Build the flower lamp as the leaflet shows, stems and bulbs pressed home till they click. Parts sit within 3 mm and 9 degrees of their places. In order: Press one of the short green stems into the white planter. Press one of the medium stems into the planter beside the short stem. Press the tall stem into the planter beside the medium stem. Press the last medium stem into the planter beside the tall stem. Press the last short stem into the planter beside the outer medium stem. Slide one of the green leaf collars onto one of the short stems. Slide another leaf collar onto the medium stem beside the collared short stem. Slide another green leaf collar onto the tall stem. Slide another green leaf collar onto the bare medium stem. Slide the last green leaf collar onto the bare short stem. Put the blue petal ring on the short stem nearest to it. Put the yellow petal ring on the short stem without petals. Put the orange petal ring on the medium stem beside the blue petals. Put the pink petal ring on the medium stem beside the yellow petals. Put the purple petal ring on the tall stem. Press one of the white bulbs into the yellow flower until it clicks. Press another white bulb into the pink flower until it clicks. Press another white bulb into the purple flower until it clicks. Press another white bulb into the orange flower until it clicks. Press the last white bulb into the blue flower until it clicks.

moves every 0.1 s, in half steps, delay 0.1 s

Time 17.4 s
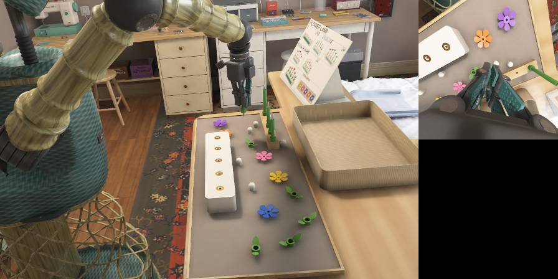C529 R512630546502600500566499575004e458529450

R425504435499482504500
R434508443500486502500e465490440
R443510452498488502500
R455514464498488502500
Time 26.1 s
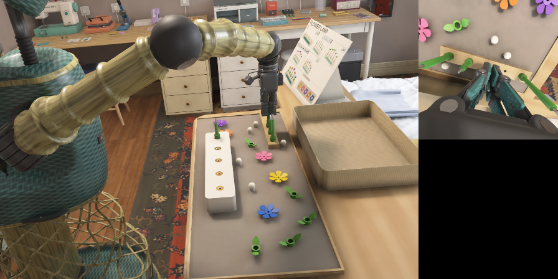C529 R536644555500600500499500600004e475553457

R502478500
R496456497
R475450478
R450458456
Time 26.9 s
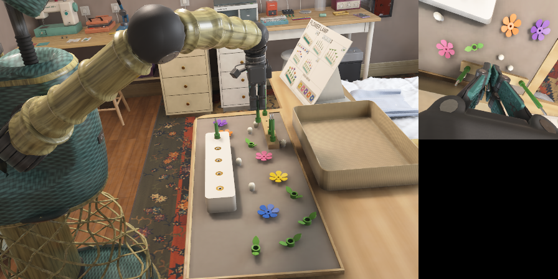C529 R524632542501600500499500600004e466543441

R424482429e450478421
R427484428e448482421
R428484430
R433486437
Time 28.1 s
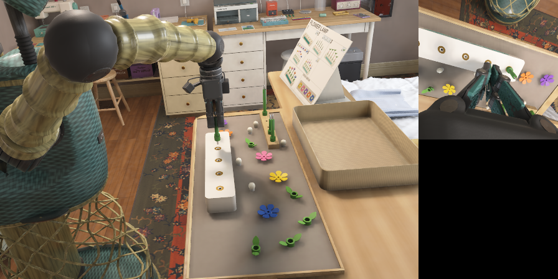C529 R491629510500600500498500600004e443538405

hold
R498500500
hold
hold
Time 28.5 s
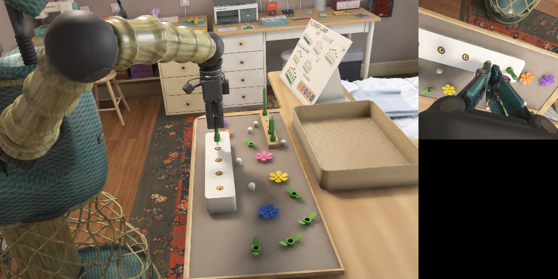C529 R491630510500600500498500600004e443538405

hold
R500508502
R500516502
R500520500
R498522500
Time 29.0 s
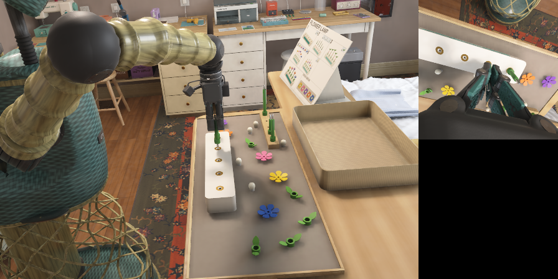C529 R491632510500600500498500600004e444538405

R498522500
R500522502
R500524502
R500522502
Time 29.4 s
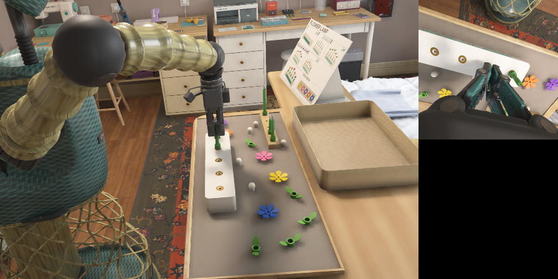C529 R491636510500600500499500600003e445540405

R500520502
R500518502
R500508502
R500498502
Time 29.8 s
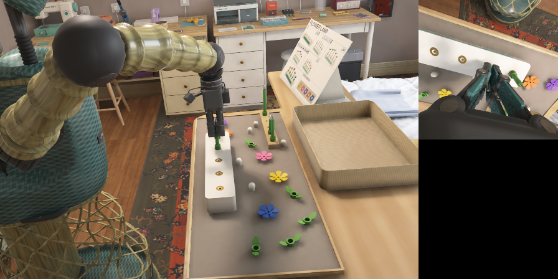C529 R491637510501600500499500600003e446540406

R500496502
hold
R500494502
Re495492503
hold
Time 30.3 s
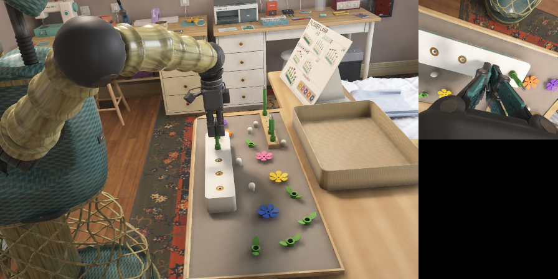C529 R491637510500600500499500600003e446540405

hold
R500498502
R500500502500500500519
hold
hold
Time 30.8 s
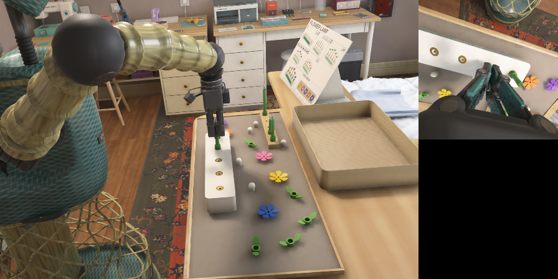C529 R491637510500600500499500600003e445539406

hold
hold
R498502500
hold
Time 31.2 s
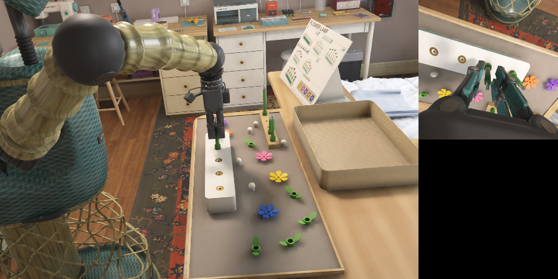C529 R491637510500600500499500600025e445539406

hold
hold
R500466500
R502432502
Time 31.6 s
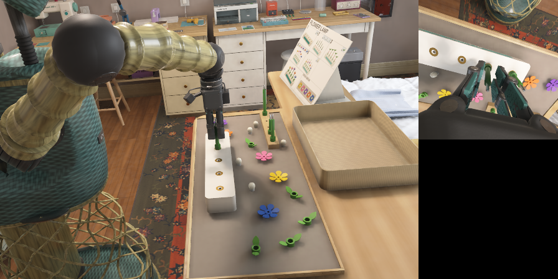C529 R490636510500600500499500600025e445540406

R501408506
R508406513
R530434543
R551470575e540480577
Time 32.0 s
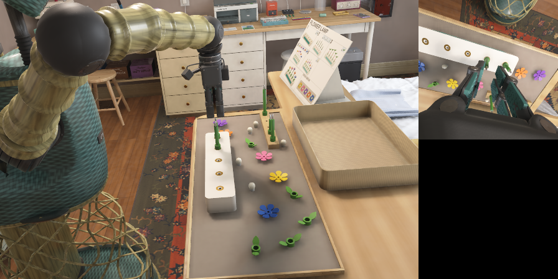C529 R492617512501600500499500600025e440535406

R562496595e556486596
R561504597e558496596
R560504593e556504594
R562506591e552510593
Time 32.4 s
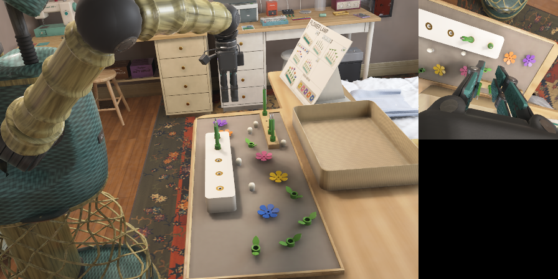C529 R505615532500600500498500600025e451532424

R562506593e548514595
R560508595e545518596
R562506593e541520596
R562506593e539524597
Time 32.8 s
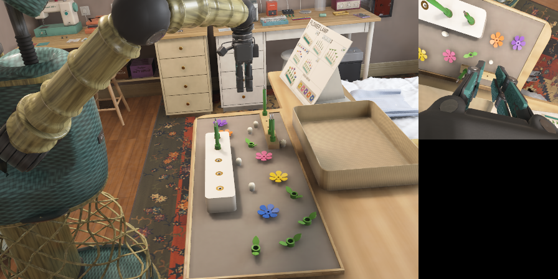C529 R518616552499600499498501600025e461535445

R560508593e537528597
R559510588e532530594
R552512577
R543514563
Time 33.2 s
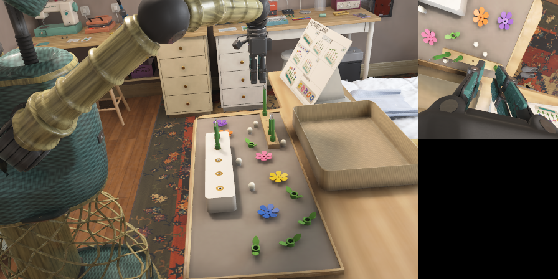C529 R530618571499600500499500600025e469541467

R528518543
R516520525
R509514509
hold
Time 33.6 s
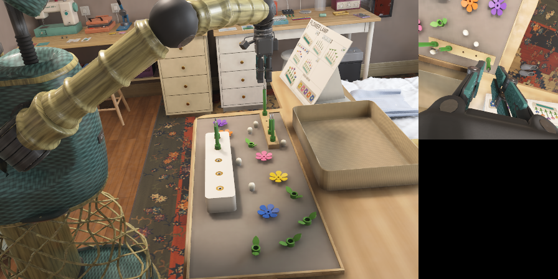C529 R536622579500600500499500600025e473546478

hold
hold
R501512504
R503526507
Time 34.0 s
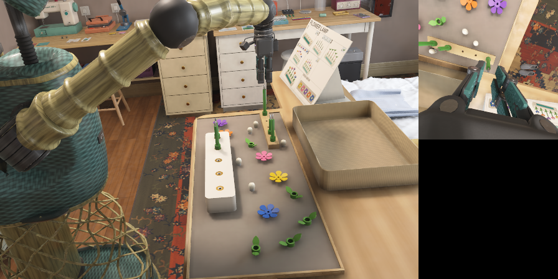C529 R536622579500600500499500600025e473547478

R503544505
R502556500
R500558500e510518502
R498550500e508514503
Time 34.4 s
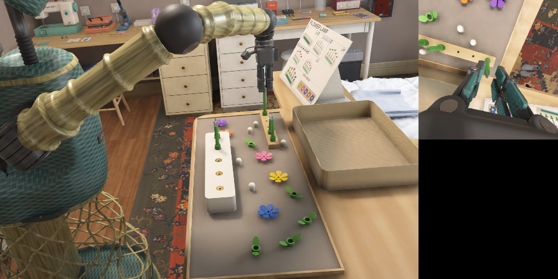C529 R537632580500600500499500600025e475551479

R498532500e506510501
R500514500
hold
hold
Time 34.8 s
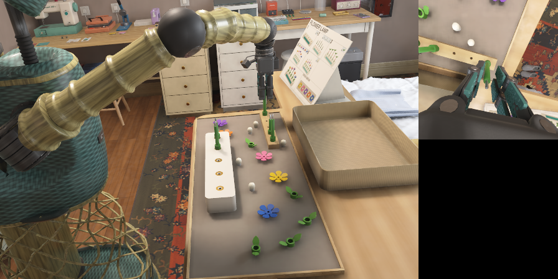C529 R537638580500600500499500600025e476553480

R498498502500500500475
R500500500
R500500500
hold
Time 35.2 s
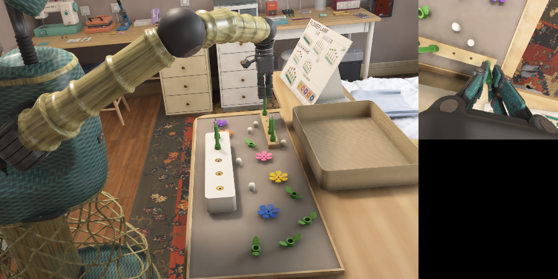C529 R537638580500600500499500600009e476553480

hold
hold
R500500502500500500511
hold
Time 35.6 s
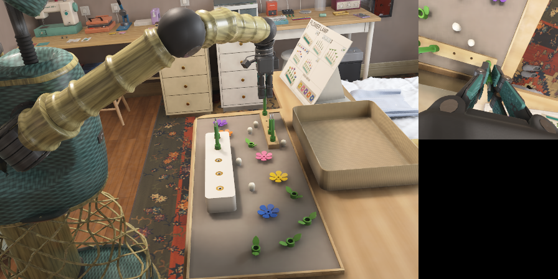C529 R537638580500600500499500600009e476553480

hold
hold
hold
hold
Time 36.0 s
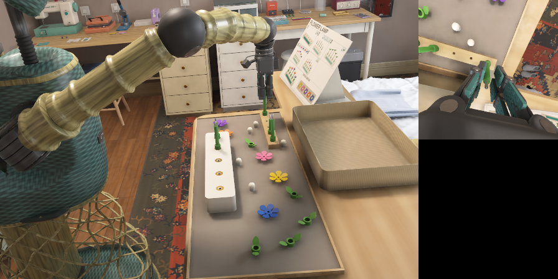C529 R537638580500600500499500600020e476553480

R498474500
R500448500500500500503
R500432500
R498434500500500500504
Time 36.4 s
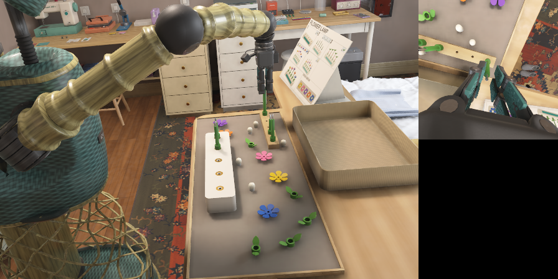C529 R536631580500600500499500600023e475551480

R500444500e486476502
R500460500e487482504
R500486500
R500506500
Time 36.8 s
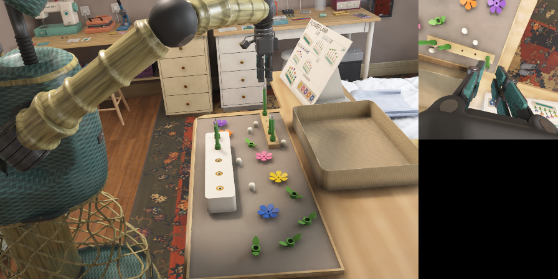C529 R536621580500600500499500600025e473547480

R500510500
hold
hold
hold
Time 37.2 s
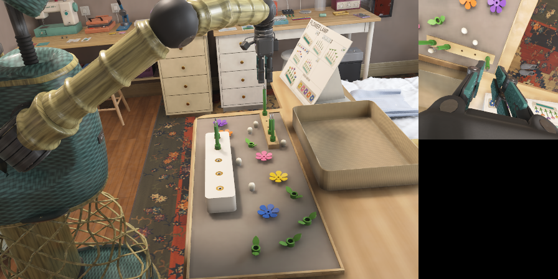C529 R536622580500600500499500600025e473547480

hold
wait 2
R498510498
R497522495
R496540497
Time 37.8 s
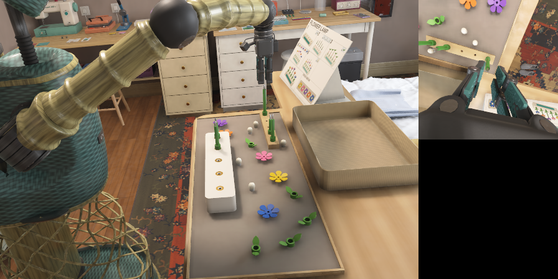C529 R536623580500600500499500600025e473547479

R498554500
R500560500
R500552500e510516502
R498532500e506508501
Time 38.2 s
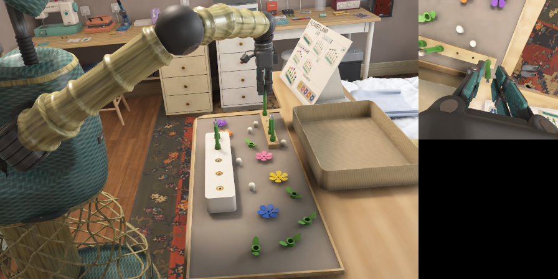C529 R536635580500600500499500600025e475551479

R498512500e502502500
R500502500
hold
R500498500500500500475
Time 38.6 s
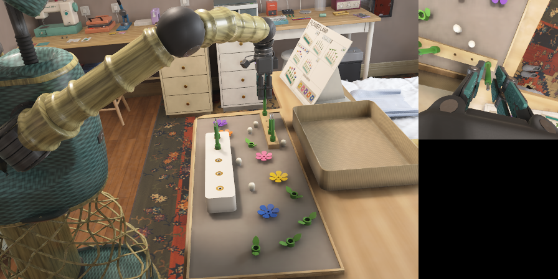C529 R536638579500600500499500600025e476552479

hold
hold
hold
hold
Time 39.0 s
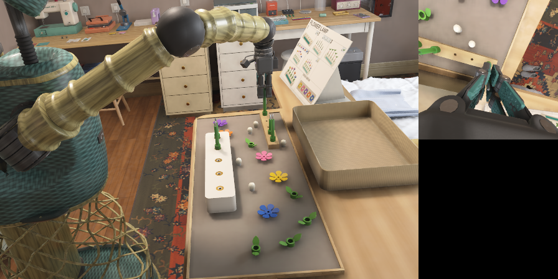C529 R536638579500600500499500600004e476552479

hold
R500478502
R497456495
R482452471
R467464440
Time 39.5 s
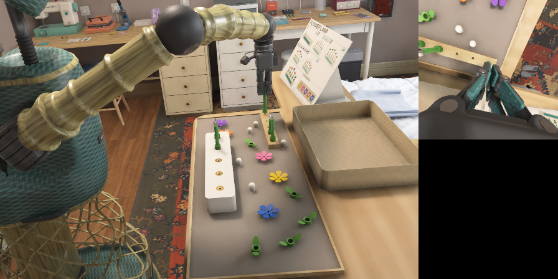C529 R536633579500600500499500600004e475551478

R458474418e473460417
R453482412e470464410
R452486409e468470406
R452488409e466474408
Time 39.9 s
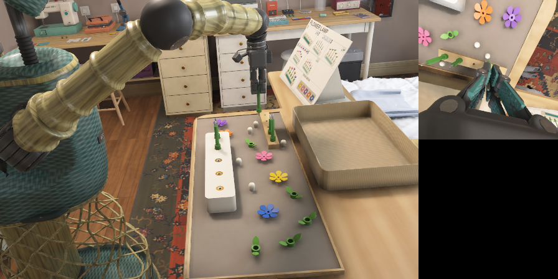C529 R528627564501600500499500600004e470542461

R452488407e464478407
R452488409e462480409
R452488409e458484410
R450490407e454488410
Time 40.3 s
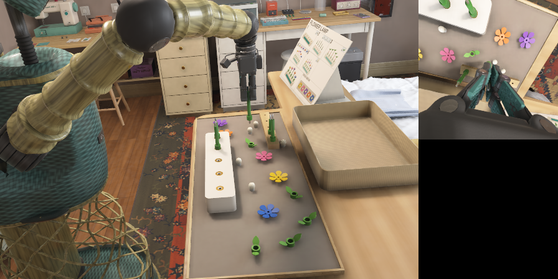C529 R517624544501600500499500600004e462537441

R450490407e452492409
R452488409e451494411
R452488409e447498413
R452490409e443502412
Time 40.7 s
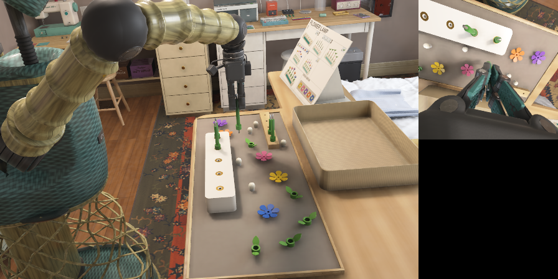C529 R507622524501600500499500600004e452535421

R453490412e444506418
R456492418e446510422
R461496429e452512434
R467502438e458514445
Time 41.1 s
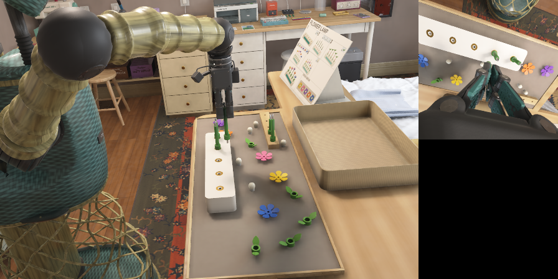C529 R497620505501600501499499600004e439536402

R475508452e468514456
R481512465e479514468
R489514480e491508482
R495514493e499504494
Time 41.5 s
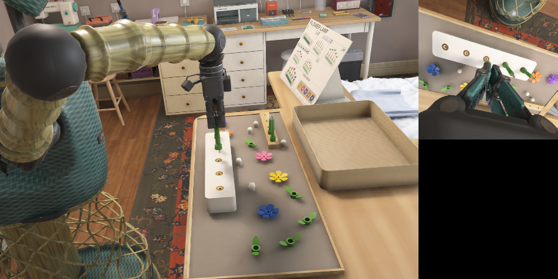C529 R492621494501600500498500600004e432540392

hold
R500502500
hold
hold
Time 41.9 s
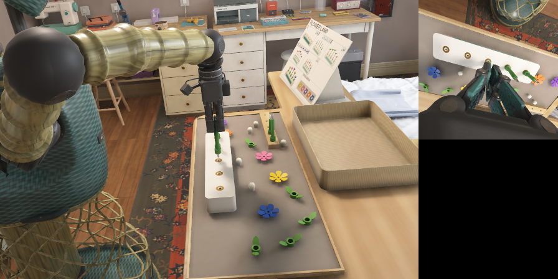C529 R491623492500600500499500600004e432540391

hold
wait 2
R500506502
R500514502
R500520502
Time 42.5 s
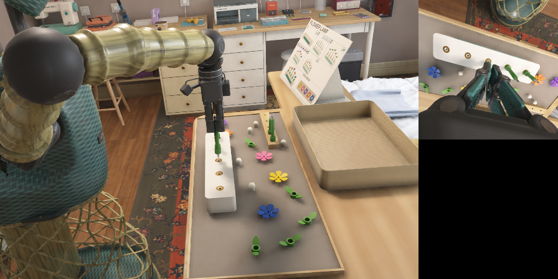C529 R491624492500600500499500600004e432540391

R498520500
R498522500
R500522502
R500524502
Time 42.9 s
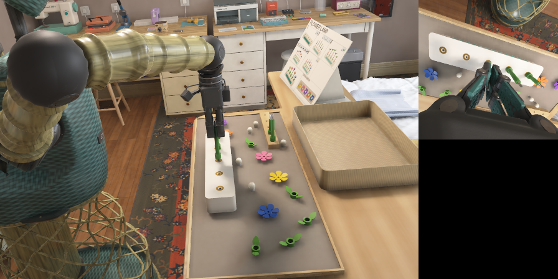C529 R491628492501600500498500600004e434542391

R500522500
R500520500502500500500
R500518502
R500508502
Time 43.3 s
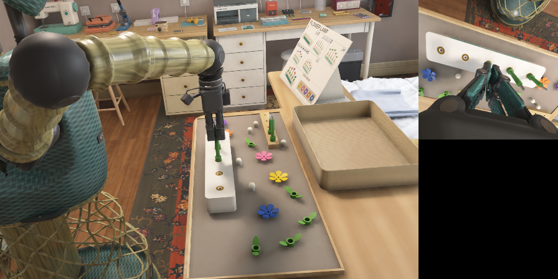C529 R491630492501600500498500600003e434542391

R500498502
R500494502
hold
hold
